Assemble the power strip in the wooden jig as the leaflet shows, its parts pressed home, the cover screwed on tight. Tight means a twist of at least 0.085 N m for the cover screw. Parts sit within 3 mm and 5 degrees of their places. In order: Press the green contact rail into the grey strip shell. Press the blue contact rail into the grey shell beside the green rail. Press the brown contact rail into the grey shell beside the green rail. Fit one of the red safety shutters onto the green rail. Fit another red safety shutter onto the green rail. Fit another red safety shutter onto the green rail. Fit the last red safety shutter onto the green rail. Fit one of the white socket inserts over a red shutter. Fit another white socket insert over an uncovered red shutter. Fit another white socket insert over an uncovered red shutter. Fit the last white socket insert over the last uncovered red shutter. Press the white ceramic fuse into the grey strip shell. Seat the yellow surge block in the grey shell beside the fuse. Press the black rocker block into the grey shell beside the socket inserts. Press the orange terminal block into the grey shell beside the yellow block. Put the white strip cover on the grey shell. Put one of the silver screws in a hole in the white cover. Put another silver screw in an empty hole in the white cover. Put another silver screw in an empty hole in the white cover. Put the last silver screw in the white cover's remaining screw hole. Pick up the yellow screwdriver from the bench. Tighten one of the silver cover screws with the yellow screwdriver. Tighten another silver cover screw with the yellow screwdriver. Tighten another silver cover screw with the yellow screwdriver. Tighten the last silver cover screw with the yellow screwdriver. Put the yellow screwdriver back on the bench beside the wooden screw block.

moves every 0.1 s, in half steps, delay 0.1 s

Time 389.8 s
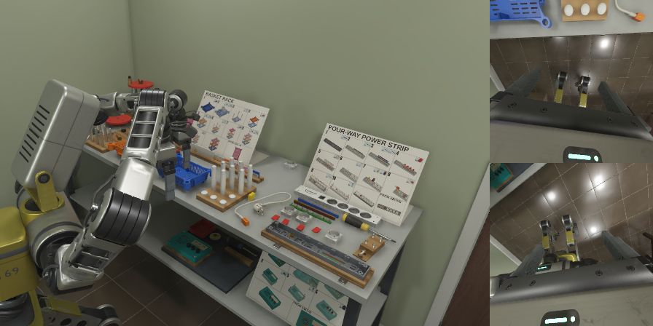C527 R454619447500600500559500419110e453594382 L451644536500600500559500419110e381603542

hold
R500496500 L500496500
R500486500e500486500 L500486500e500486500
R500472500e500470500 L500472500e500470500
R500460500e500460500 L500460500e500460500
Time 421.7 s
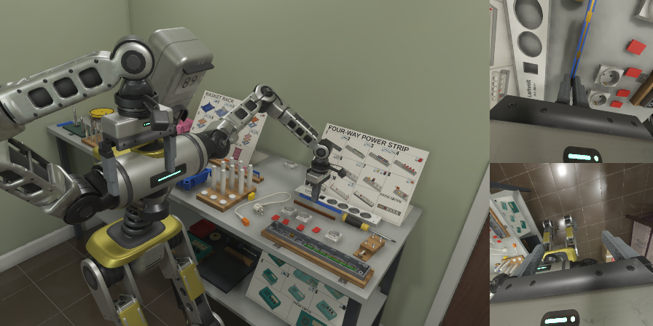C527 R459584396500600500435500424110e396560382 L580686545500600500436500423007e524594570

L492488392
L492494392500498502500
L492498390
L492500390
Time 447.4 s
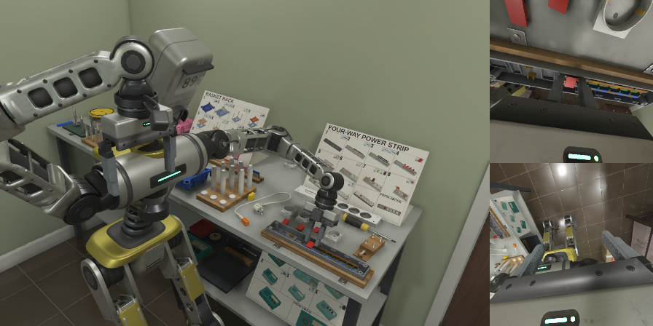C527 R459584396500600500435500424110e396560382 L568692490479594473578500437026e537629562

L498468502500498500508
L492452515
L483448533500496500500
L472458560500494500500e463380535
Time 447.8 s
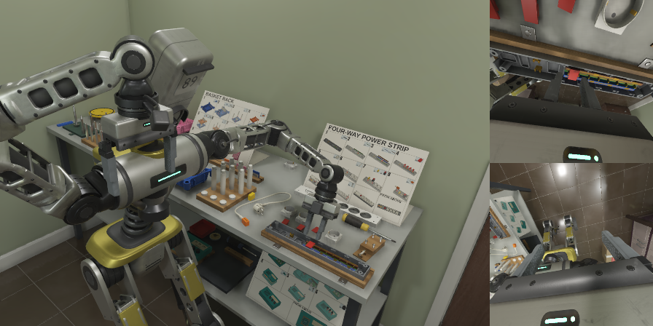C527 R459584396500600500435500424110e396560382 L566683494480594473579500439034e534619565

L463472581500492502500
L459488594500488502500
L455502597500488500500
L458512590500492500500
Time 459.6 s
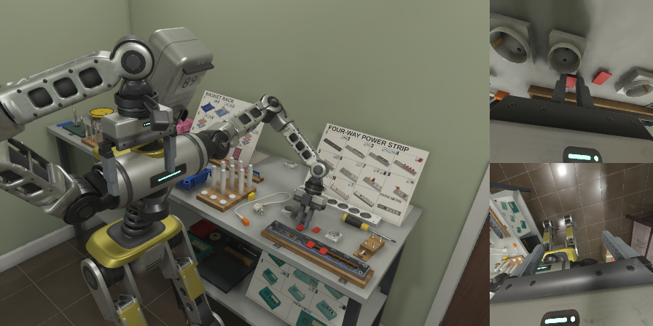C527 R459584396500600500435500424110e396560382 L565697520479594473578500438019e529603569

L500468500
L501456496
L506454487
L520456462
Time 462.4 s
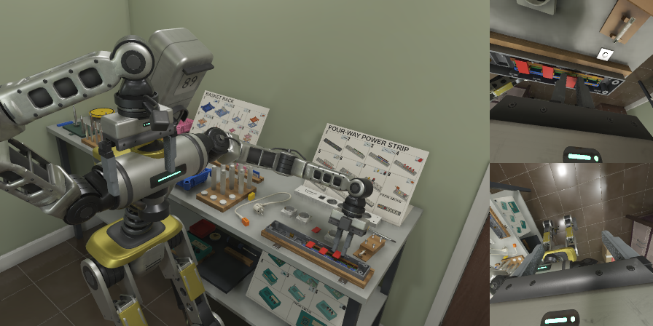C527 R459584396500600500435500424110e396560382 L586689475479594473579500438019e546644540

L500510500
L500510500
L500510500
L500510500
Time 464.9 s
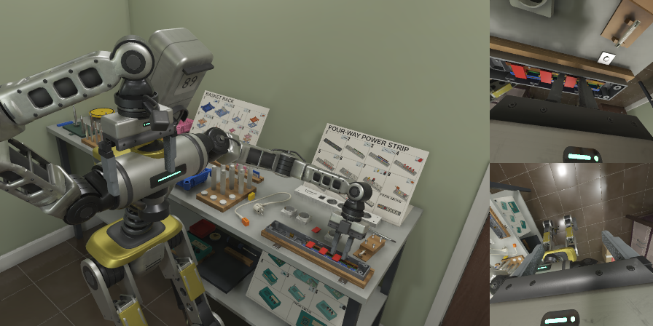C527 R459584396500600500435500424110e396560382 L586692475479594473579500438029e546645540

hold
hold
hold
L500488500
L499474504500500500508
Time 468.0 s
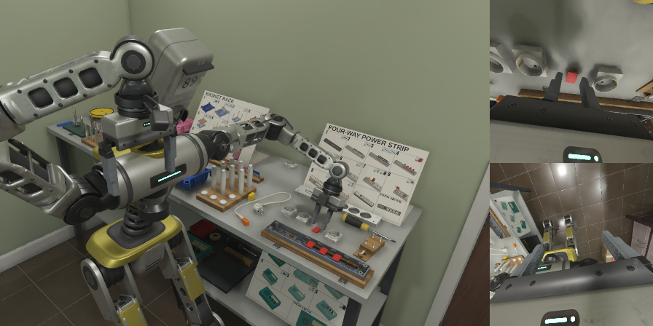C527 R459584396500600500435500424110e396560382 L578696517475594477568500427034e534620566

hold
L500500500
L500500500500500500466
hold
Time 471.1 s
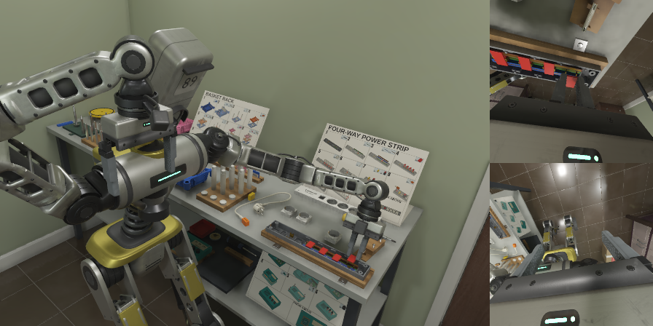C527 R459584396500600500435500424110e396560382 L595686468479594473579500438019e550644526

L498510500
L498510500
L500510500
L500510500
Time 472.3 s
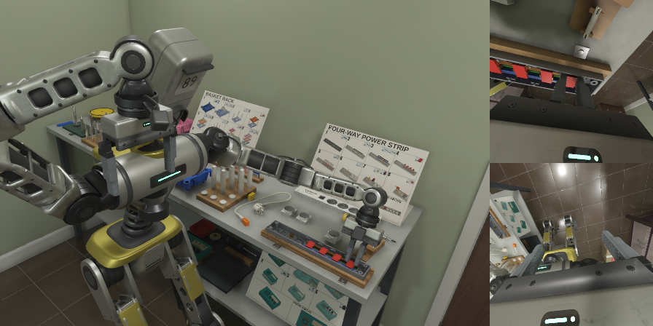C527 R459584396500600500435500424110e396560382 L595692468478594473579500438019e550646526

L500500500
hold
hold
hold
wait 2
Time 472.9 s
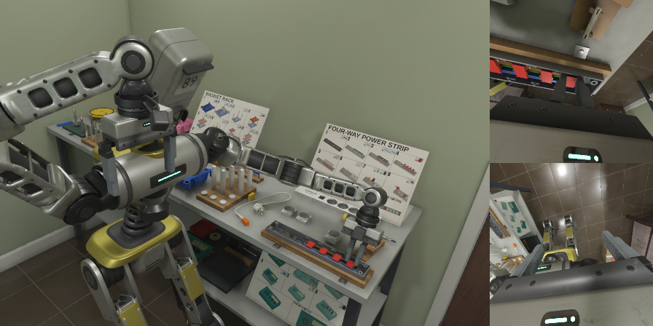C527 R459584396500600500435500424110e396560382 L595692468478594473579500438019e550646526

L500502500
hold
L500504500
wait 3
L500502500500502500510
L500502500500502500507
L500502500500500500500
hold
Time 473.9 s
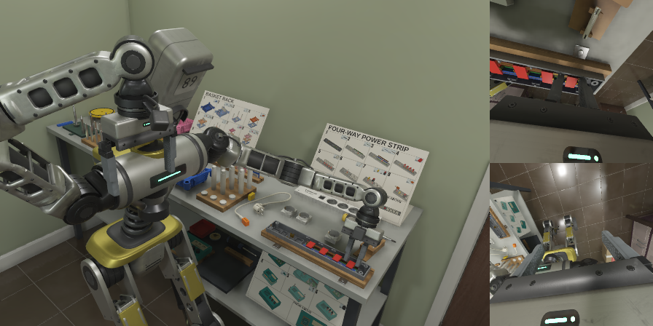C527 R459584396500600500435500424110e396560382 L595692468478594473578500437026e550646526

hold
hold
L500486500
L498472502500502500500
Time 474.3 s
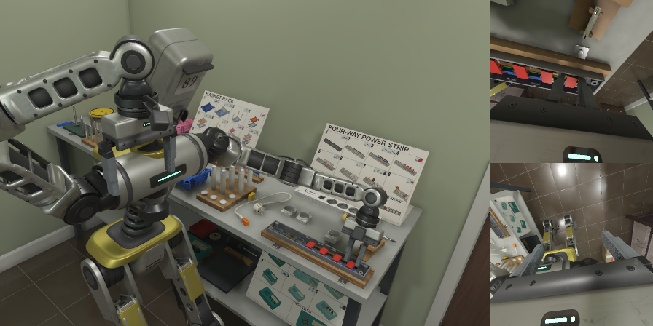C527 R459584396500600500435500424110e396560382 L595691468478594473578500438026e550646526

L491462518502514498500
L478462538505528495540
L463468567507546493540
L450476590509562490540
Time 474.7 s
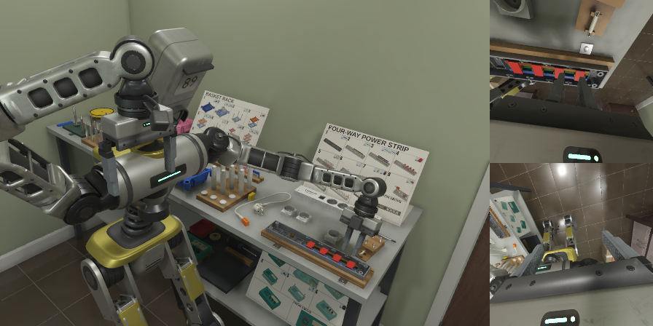C527 R459584396500600500435500424110e396560382 L591684476477595481564500423026e549642533

L444484603508570487540
L441492609508574485540
L440498614506576485540
L440500612504576485525
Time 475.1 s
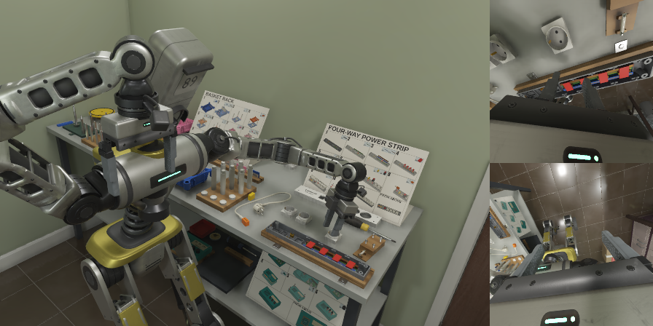C527 R459584396500600501435500424110e396560382 L579681500483599497515500401066e541632556

L441500605502572486500
L442502601498568488500e427338563
L442506601496564489500e418350540
L442510603494558489500e411376527
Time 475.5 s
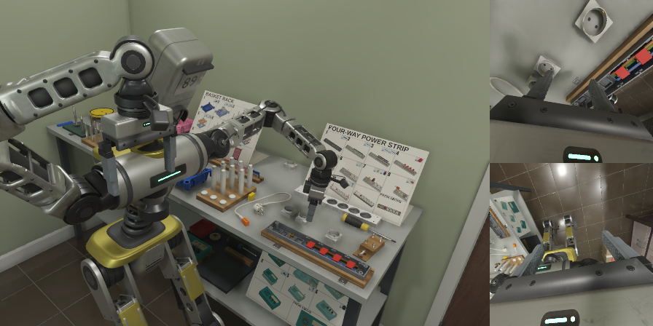C527 R459584396500600500435500424110e396560382 L566682523494600502463500407068e525600571

L447510594494548491500
L456510578497536494500
L467510558499522496500
L478508538500510498500
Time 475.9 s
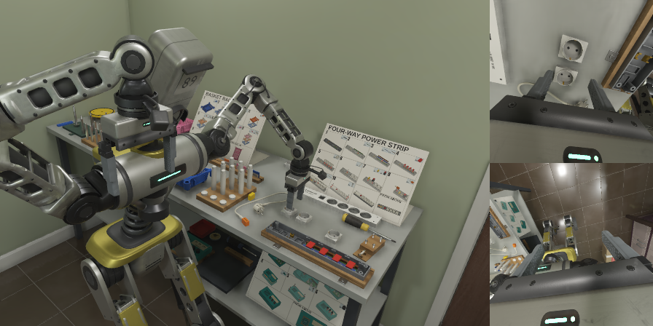C527 R459584396500600500435500424110e396560382 L557684540500600500439500421068e511585574

L489504520
hold
hold
L500500500
hold
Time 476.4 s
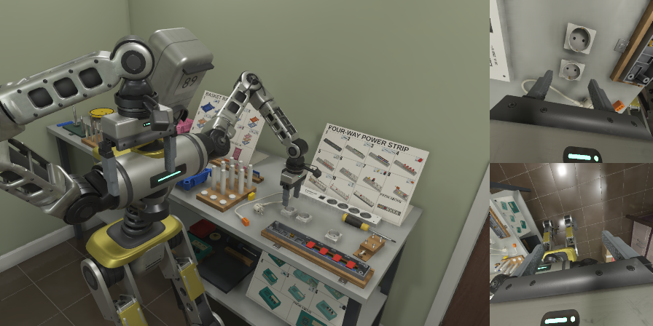C527 R459584396500600500435500424110e396560382 L556685543500600500438500422068e509584574

hold
L500516500
L500534500498500500500
L500546500
L502548500
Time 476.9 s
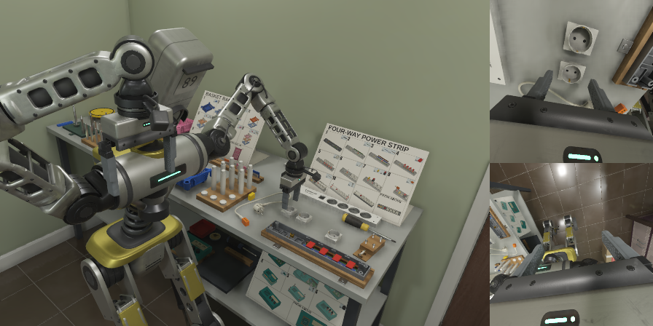C527 R459584396500600500435500424110e396560382 L556691543500600500438500422068e513587574

L502540500500502500500
L500528500
L498514500
hold
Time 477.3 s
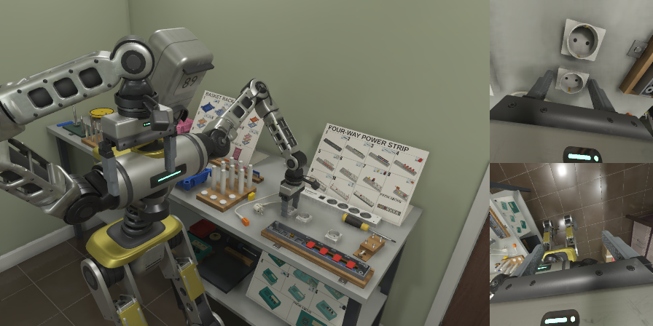C527 R459584396500600500435500424110e396560382 L556698543500600500437499422068e516591573

hold
L502498500500500500460
L502500500500500500460
L500500500500500500460
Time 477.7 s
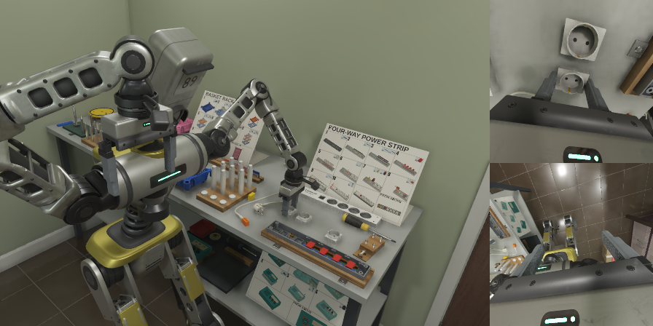C527 R459584396500600500435500424110e396560382 L556698543500600500437499422052e516591573

L500500500500500500490
L500500500500500500490
L500500500500500500490
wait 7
L502484498
L502468489
L507458466
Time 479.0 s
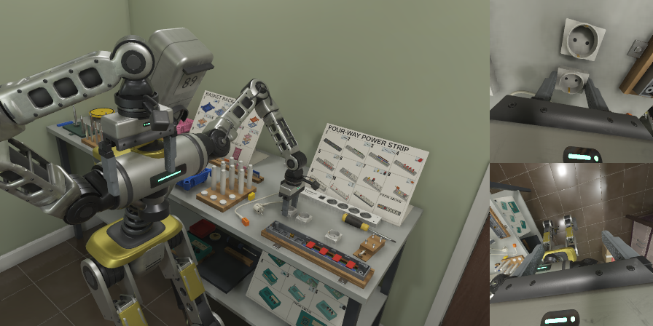C527 R460584396500600500435500424110e396560382 L556695542500600500437500422052e515589573

L512456441
L517462420
L521474405
L521484399500498500500
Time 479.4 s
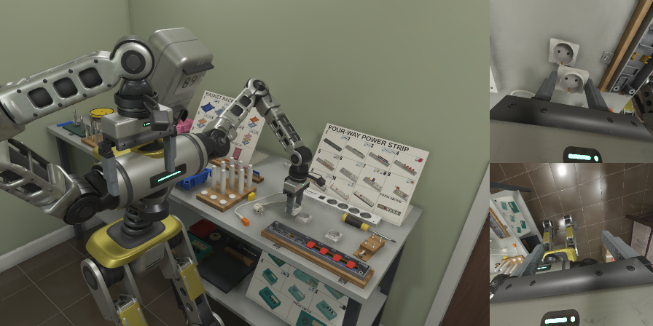C527 R459584396500600500435500424110e396560382 L559687528500600500437500422052e520594572

L521490399
L523494399
L524500401500500500500
L521504407
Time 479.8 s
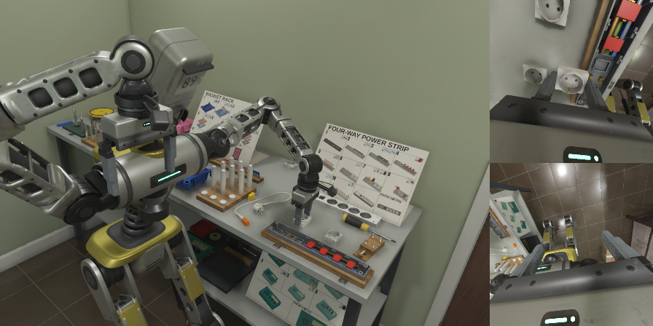C527 R459584396500600500435500424110e396560382 L563684506499600500438500422052e533615567

L517504418
L512504437
L507506460
L505504481
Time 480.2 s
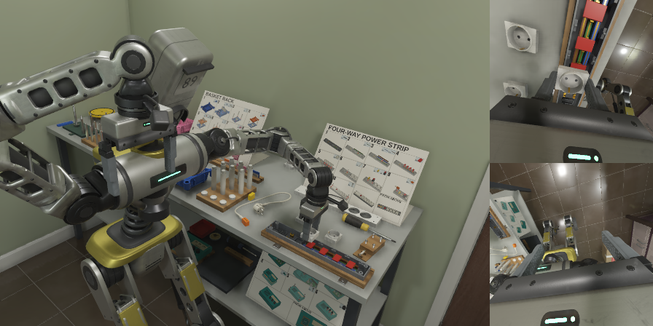C527 R459584396500600500435500424110e396560382 L566685490499600500438500421052e540633556

L501502494
hold
hold
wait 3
L501508496494500499500
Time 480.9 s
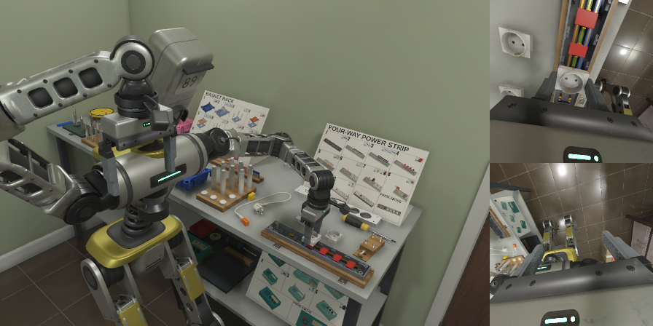C527 R459584396500600500435500424110e396560382 L566686488500600500438500422052e541633556

L501514494487500496500
L501514496
L502510498496500499500
L504506501
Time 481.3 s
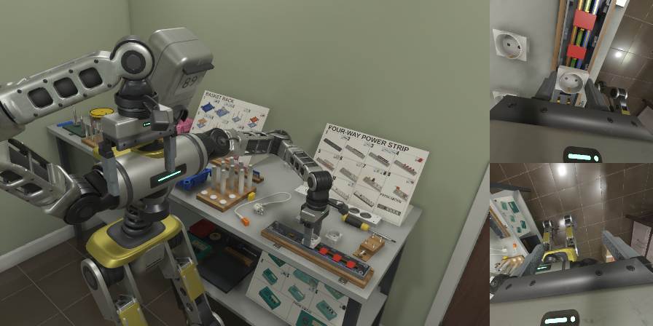C527 R459584396500600500435500424110e396560382 L567688487501600494438496422052e539632558

L505502507
L503502506504500497500
L500502502507500495500
L496502503
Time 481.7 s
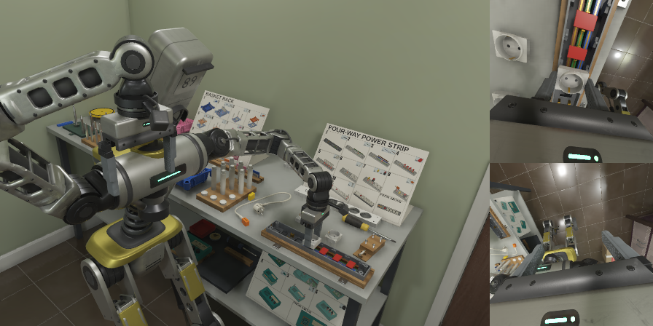C527 R459584396500600500435500424110e396560382 L567689488503600495438498422052e539632557

L492502503
L492502503502500502500
L498502500505500505500
L498504498506500509500
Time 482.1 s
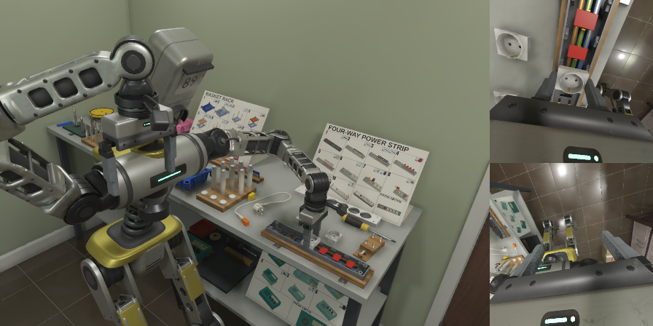C527 R460584396500600500435500424110e396560382 L566689488504600497438500422052e540633557

L500504498505500507500
hold
L500502498500500502500
hold
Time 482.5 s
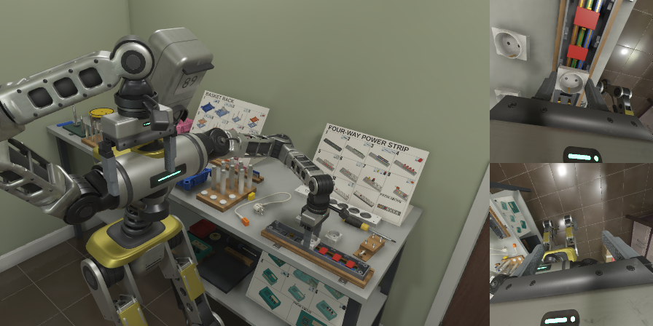C527 R459584396500600500435500424110e396560382 L566690488500600501438500422052e541635555

hold
L500506498
L500512500
L500516500
L500518500
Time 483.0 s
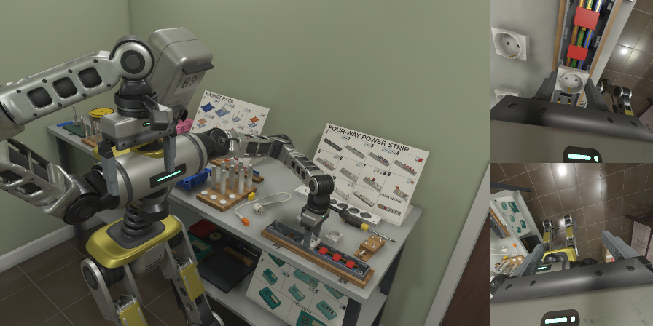C527 R459584396500600500435500424110e396560382 L566690488499600500438500422052e540635555

L500520500
hold
hold
L500510498
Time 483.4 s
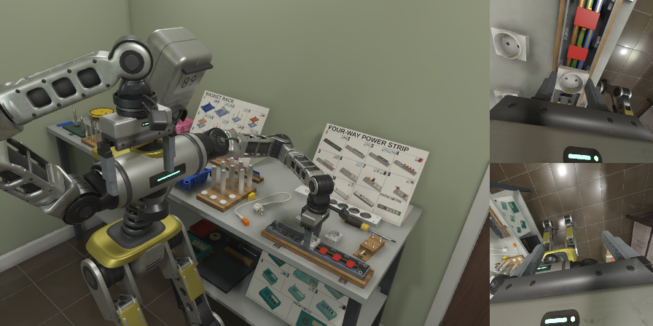C527 R459584396500600500435500424110e396560382 L567690488499600500438500422052e540635555

L500504498502500500510
hold
L500502500
hold
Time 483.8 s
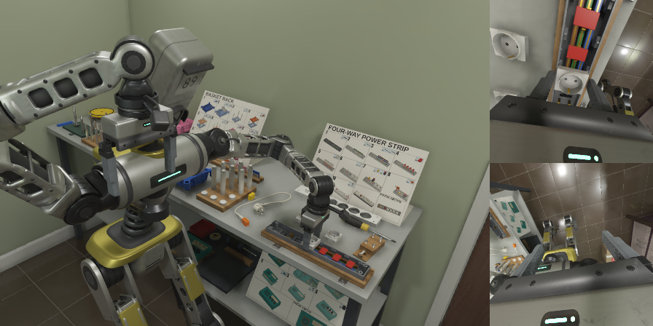C527 R459584396500600500435500424110e396560382 L566690488499600501438500422062e541635555

hold
hold
L500486500
L500472500
L501464504
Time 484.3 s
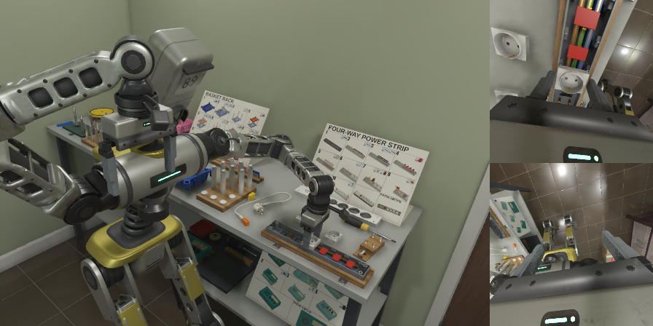C527 R459584396500600500435500424110e396560382 L566688488500600501438500422062e541634555

L501462516500500502506
L501468542
L501478569500500500500
L503490589
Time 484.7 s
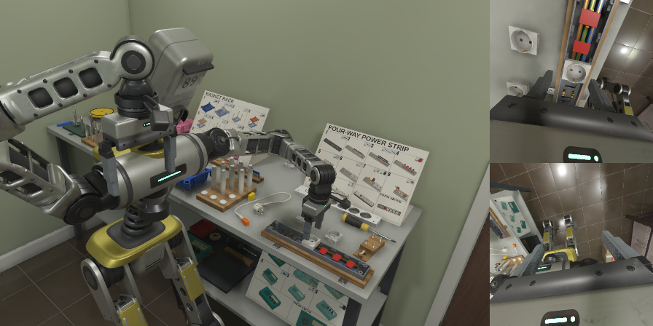C527 R460584396500600500435500424110e396560382 L567681495499600501438500422068e537625562

L502500597498500500500
L503508599e444390538
L503512599e447414525
L503516591
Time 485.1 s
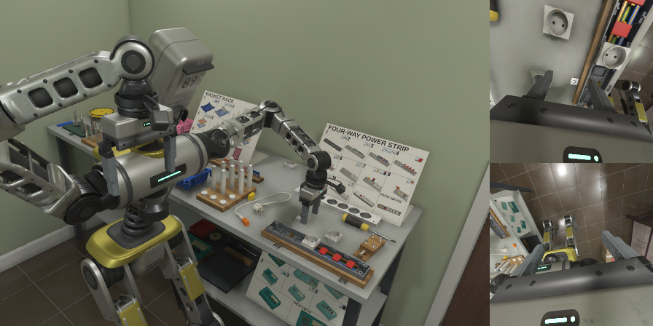C527 R459584396500600500435500424110e396560382 L568681516499600500438499422068e526602571

L503516579
L502514559
L500510538
L501506518500500498500
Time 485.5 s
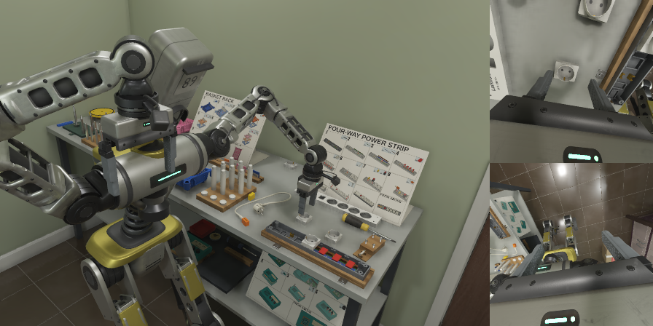C527 R459584396500600500435500424110e396560382 L568685531499600500438499422068e521595572

L501502506
hold
hold
hold
L500516500
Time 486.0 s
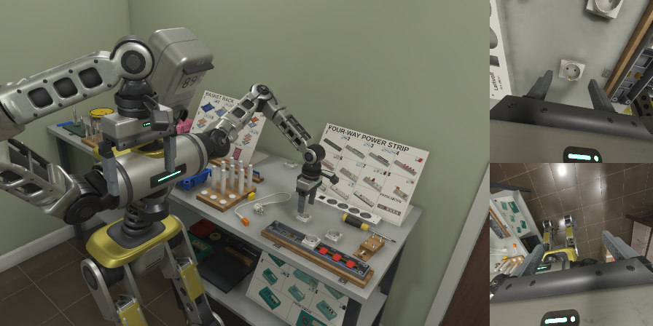C527 R459584396500600500435500424110e396560382 L569685532500600500438500422068e520594572

L500534500
L500546500
L500548500502500500500
L500540500
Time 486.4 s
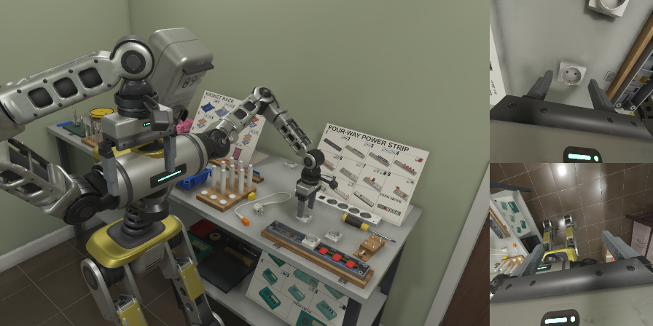C527 R459584396500600500435500424110e396560382 L569693532500600500438500422068e524598572

L500526500
L500514502
hold
hold
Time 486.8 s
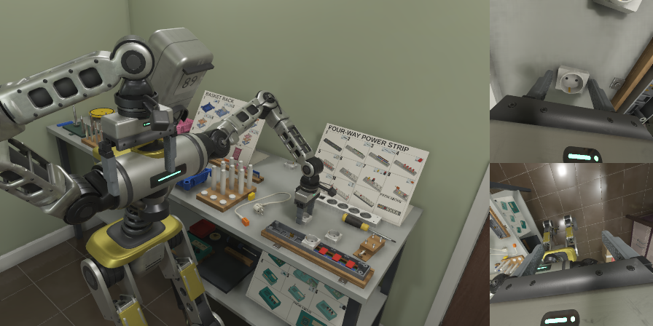C527 R459584396500600500435500424110e396560382 L569698533500600500438500422068e525600571

L500500498500500500460
L500500498500500500460
L500500500500500500460
L500500500500500500490
